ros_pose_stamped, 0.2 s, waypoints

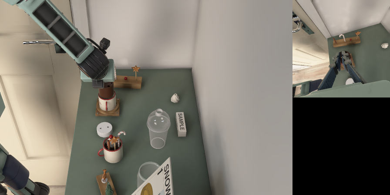R 404 277 1006, -8 65 -76, 99 11 0, 7. Camera 632 -671 1842, -6 72 -69, 100 9 1
pose: {position: {x: 0.4044, y: 0.2770, z: 1.0060}, orientation: {x: -0.625, y: -0.698, z: -0.231, w: 0.261}}
gripper: {position: 0.0067}

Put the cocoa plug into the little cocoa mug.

pose: {position: {x: 0.4050, y: 0.2771, z: 1.0022}, orientation: {x: -0.625, y: -0.698, z: -0.233, w: 0.260}}
gripper: {position: 0.0003}
